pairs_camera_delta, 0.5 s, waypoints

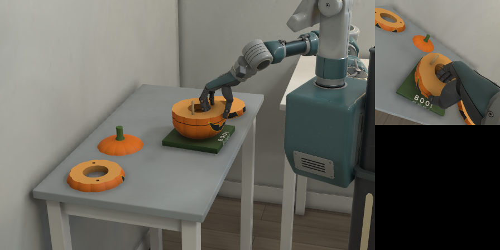R 85 -39 1909, -8 92 39, -93 -20 29, 42, tips 15 16 124, 21 76 126, 4 71 126, -12 76 121, -28 70 109. Base. Camera 841, -2 -91 -41

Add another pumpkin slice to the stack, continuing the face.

position x=+0 y=+1 z=+0 rotation rx=+0.1 ry=-0.1 rz=+0.2 grip=+2 thumb thumb_x=+0 thumb_y=-2 thumb_z=+0 index index_x=+0 index_y=+2 index_z=+0 middle middle_x=+0 middle_y=+2 middle_z=+0 ring ring_x=+0 ring_y=+2 ring_z=+0 little little_x=+0 little_y=+1 little_z=+0 | base forward=+0 left=+0 turn_left=+0.0
